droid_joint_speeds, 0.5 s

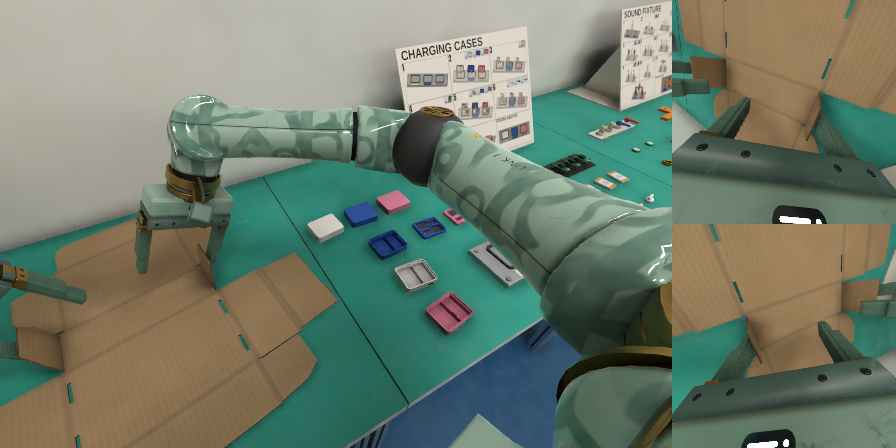R joints 95 26 -82 80 122 -85 75, 593 -51 83, -1 44 -90, 0 90 44, 91. L joints 93 37 -81 84 126 -86 69, 591 124 83, 0 -46 -89, 0 89 -46, 90. Torso joints 211. Base. Camera 189 -50 468, 57 -44 -69, -61 -79 0

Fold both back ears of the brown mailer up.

[-0.11, -0.17, -0.03, -0.13, -0.15, 0.12, -0.03, 0.53, -0.11, -0.15, -0.03, -0.07, -0.17, 0.15, -0.01, 0.52, 0.000, 0.000, 0.000, 0.000]
